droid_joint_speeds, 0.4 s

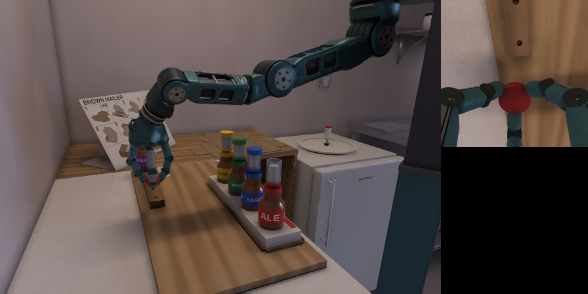R joints -64 66 29 -26 -65 -136, 402 559 1030, 0 -1 -100, -91 -42 1, 31, tips 0 -23 152, 20 12 151, -22 13 152. Torso joints 746. Base. Camera -162 963 1314, 62 -73 -28, -77 -64 0

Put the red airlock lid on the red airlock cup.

[0.00, 0.01, -0.02, 0.00, 0.00, 0.00, 0.89, 0.000, 0.000, 0.000, 0.000, 0.000, 0.000, 0.000, 0.000, 0.000, 0.096, 0.000, 0.000, 0.000]
